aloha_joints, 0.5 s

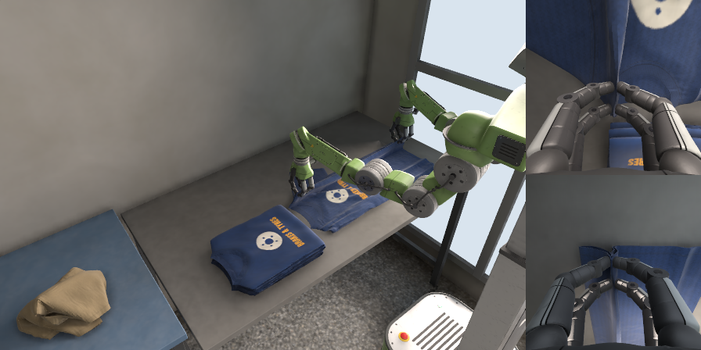R joints 10 26 48 29 134 128 -56, 629 -298 67, 1 0 -100, -100 0 -1, 0, tips 18 -10 145, 18 6 143, -18 8 144, -18 -8 144. L joints 11 27 48 27 45 -128 34, 629 308 66, 0 0 -100, -100 0 0, 0, tips 18 10 145, 18 -6 143, -18 -8 144, -18 8 144. Torso joints 662. Base. Camera -332 1105 1106, 67 -43 -60, -58 -81 -6
[0.198, 0.479, 0.831, 0.476, 0.792, -2.229, 0.598, 0.00, 0.018, 0.010, 0.145, 0.018, -0.006, 0.143, -0.018, -0.008, 0.144, -0.018, 0.008, 0.144, 0.182, 0.460, 0.841, 0.498, 2.340, 2.241, -0.984, 0.00, 0.018, -0.010, 0.145, 0.018, 0.006, 0.143, -0.018, 0.008, 0.144, -0.018, -0.008, 0.144, 0.662, 0.000, 0.000, 0.000]

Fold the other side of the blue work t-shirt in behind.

[0.218, 0.258, 1.159, 0.484, 0.936, -2.439, 0.722, 0.00, 0.018, -0.003, 0.139, 0.018, 0.010, 0.136, -0.018, 0.011, 0.135, -0.018, -0.010, 0.135, 0.199, 0.240, 1.163, 0.513, 2.192, 2.455, -1.149, 0.00, 0.018, 0.004, 0.138, 0.018, -0.010, 0.136, -0.018, -0.011, 0.135, -0.018, 0.012, 0.134, 0.662, 0.000, 0.000, 0.000]
